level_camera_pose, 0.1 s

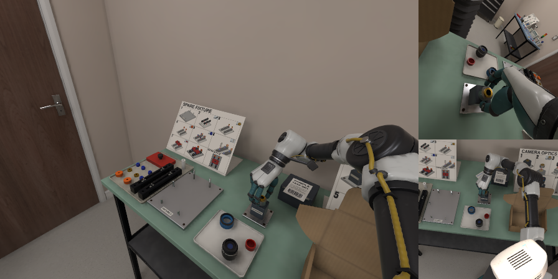R 207 477 493, 0 100 0, -86 0 -50, 41, tips 14 19 124, 24 75 126, 6 75 126, -10 40 58, -22 41 53. Base. Camera 1419, 2 45 89, 100 -4 0
R552619373500600500414500450041t500500500i500500500m500500500r500500500l500500500 B500500500

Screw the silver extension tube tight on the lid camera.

R552619373500600500442500418040t501500500i500499500m500499500r500500504l501497505
